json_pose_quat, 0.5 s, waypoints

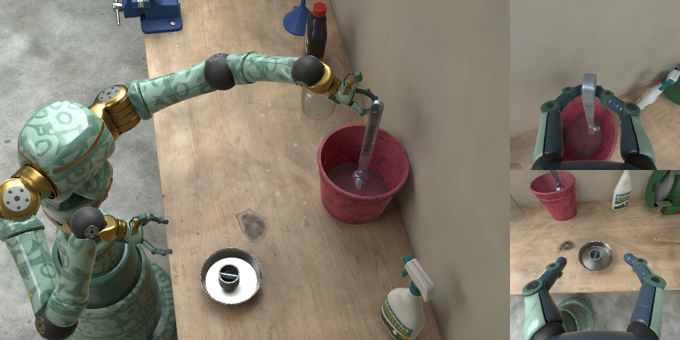R 375 -46 286, 60 60 -53, 71 -70 1, 60, tips 0 -36 96, 0 35 97. L 588 422 405, 86 32 -40, 34 -94 -1, 7, tips 0 3 95, 0 -14 96. Camera 895 -532 1567, -30 47 -83, 82 58 3
{"right": {"position": [0.375, -0.046, 0.286], "rotation": [0.185, -0.806, -0.338, -0.450], "gripper": 0.060, "thumb": [0.000, -0.036, 0.096], "index": [0.000, 0.035, 0.097]}, "left": {"position": [0.588, 0.422, 0.405], "rotation": [0.100, -0.824, -0.139, -0.540], "gripper": 0.007, "thumb": [0.000, 0.003, 0.095], "index": [0.000, -0.014, 0.096]}}

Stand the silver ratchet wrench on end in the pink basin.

{"right": {"position": [0.374, -0.047, 0.287], "thumb": [0.000, -0.035, 0.096]}, "left": {"position": [0.596, 0.403, 0.290], "rotation": [0.114, -0.854, -0.136, -0.490], "gripper": 0.000, "thumb": [0.000, -0.018, 0.079], "index": [0.000, 0.020, 0.071]}}
